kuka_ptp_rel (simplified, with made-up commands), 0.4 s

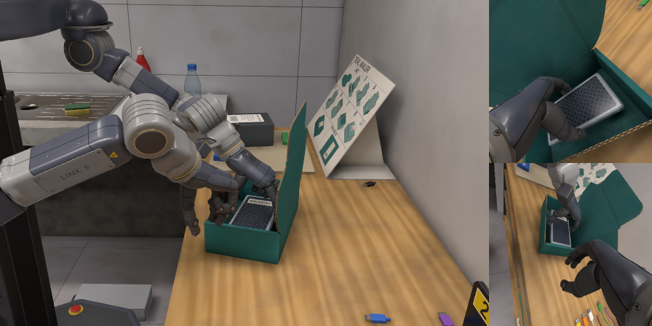R joints 49 68 -61 81 85 -84 -37, 541 -208 927, 0 0 -100, 48 88 0, 31, tips 14 23 125, 23 69 125, 7 69 125, -10 40 66, -21 39 59. L joints 8 58 -65 78 21 -83 54, 582 -8 842, 0 0 -100, -100 2 0, 82, tips 15 1 124, 24 -97 125, 7 -97 125, -10 -43 56, -22 -41 51. Torso joints 509. Base. Camera 769 -844 1335, -23 89 -40, 97 25 1

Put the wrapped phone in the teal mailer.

L: PTP_REL {A1 -0.41, A2 -1.76, A3 -0.67, A4 -1.64, A5 -1.69, A6 1.92, A7 0.92}
L: GRIP(68.0)
